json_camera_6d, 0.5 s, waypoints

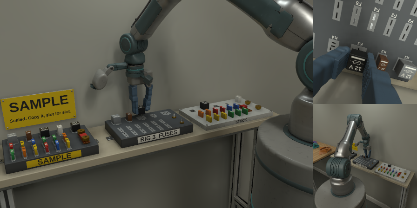R -72 22 1250, 3 94 33, -90 17 -40, 26. Base. Camera 489, -2 -94 -34
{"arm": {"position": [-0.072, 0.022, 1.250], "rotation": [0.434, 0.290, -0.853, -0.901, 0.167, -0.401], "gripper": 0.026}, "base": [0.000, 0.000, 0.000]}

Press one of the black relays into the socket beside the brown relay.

{"arm": {"position": [-0.070, 0.027, 1.253], "rotation": [0.435, 0.291, -0.852, -0.900, 0.159, -0.405], "gripper": 0.000}, "base": [0.000, 0.001, 0.000]}
